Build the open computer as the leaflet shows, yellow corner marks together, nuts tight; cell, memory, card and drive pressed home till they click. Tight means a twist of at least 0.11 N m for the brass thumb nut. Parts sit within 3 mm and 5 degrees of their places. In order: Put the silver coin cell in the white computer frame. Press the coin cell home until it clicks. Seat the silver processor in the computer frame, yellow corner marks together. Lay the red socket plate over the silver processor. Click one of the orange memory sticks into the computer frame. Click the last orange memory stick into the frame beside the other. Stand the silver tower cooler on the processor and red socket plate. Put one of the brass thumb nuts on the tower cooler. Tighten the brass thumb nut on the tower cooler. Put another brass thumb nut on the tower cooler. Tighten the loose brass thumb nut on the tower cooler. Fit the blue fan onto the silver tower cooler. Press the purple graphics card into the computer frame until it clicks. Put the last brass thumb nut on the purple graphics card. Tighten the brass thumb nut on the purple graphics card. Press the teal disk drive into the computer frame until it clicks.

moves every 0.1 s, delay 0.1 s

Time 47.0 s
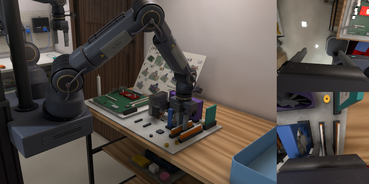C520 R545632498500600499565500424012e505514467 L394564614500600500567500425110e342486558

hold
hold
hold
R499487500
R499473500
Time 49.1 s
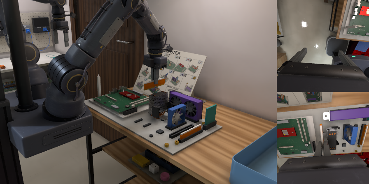C520 R516598549500600499565499424006e490500487 L394564614500600500567500425110e342486558

R473505544
R475508541
R477519538
R482530530501501500500
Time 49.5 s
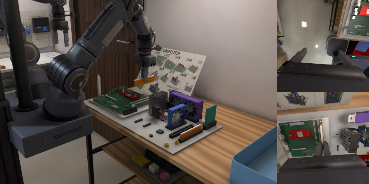C520 R506601566500600499565499424006e489503498 L394564614500600500567500425110e342486558

R488539519e507523526
R494542509
R498535502
R500524499
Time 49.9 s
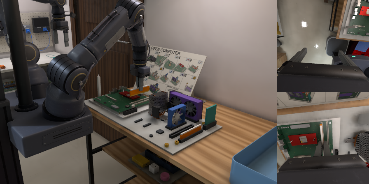C520 R501618574500600499565500424006e491513510 L394564614500600500567500425110e342485558

R500512498
R500503499
hold
hold
hold
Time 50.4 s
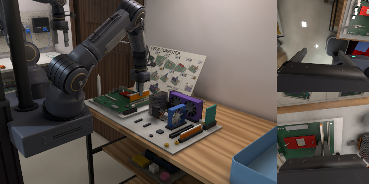C520 R501623574500600500565500424006e492516513 L394564614500600500567500425110e342485558

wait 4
R500503499500499500500
R501506498
R501507498
R500506499
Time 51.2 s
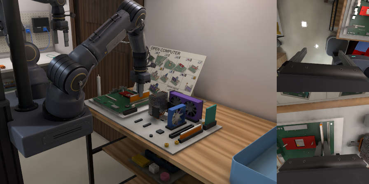C520 R502625574500600500565500424006e492517513 L394564614500600500567500425110e342485558

R500503499
hold
R500501499
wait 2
R500505499
R500509499
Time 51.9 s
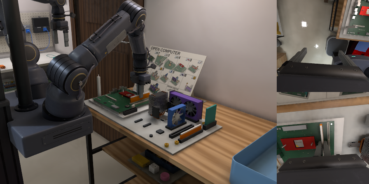C520 R502626574500600500565500424006e492518514 L394564614500600500567500425110e342485558

R500514499
R500517499
R500517499
hold
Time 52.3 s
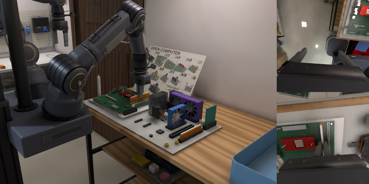C520 R502626574500600500565500424006e492518514 L393564614500600500566500425110e342485559

R500512499
R500507499
R500502499
R500498499
R500497499
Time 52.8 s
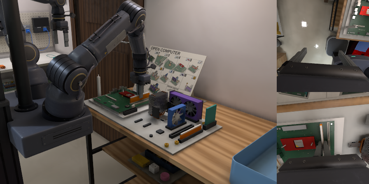C520 R502626574500600500565500424006e492518514 L394564614500600500567500425110e342486559

hold
hold
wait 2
R500499499499500501510
R500499499499500501509
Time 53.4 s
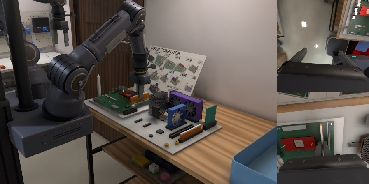C520 R502626574500600500565500424006e492518514 L394564614500600500567500425110e342485558

R500499499500500500500
hold
hold
hold
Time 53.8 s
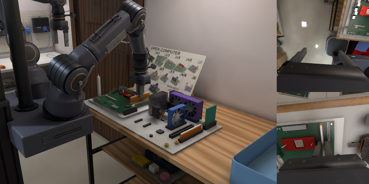C520 R502626574500600500565500424015e492518514 L394564614500600500567500425110e342485558

hold
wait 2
R500486499
R500471498
R503458494
